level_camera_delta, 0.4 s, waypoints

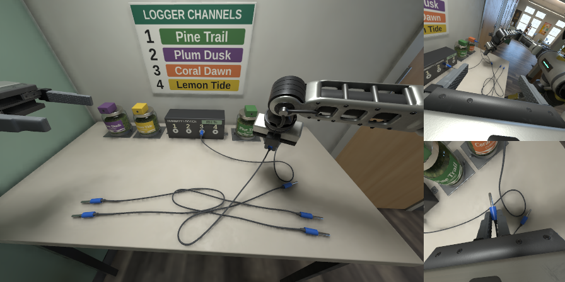R 191 300 347, 20 92 34, 88 -1 -48, 13. L -265 117 235, 97 19 14, 16 -11 -98, 110. Base. Camera 1230, 0 63 78, 100 0 0

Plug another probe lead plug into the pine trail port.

R467467592500448501487 L500500500 B500500500
